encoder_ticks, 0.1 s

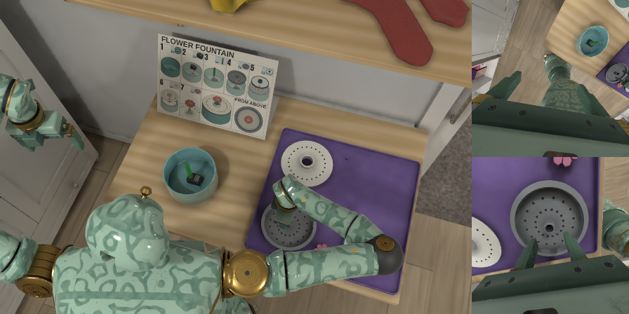R joints 105 86 -119 137 -131 91 -46, 295 -346 955, 0 1 -100, -95 31 1, 52. L joints 168 41 -119 101 -83 131 -174, 325 217 1368, 0 -2 -100, 2 -100 2, 110. Torso joints 365. Base. Camera -164 -280 2279, 45 6 -89, 3 -100 -6
3248,3025,688,3609,560,3080,1524,52,3958,2515,691,3196,1100,3535,73,110,365,0,0,2048

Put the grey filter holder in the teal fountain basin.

3235,3041,679,3602,545,3068,1511,52,3958,2515,691,3196,1099,3535,73,110,365,0,0,2048
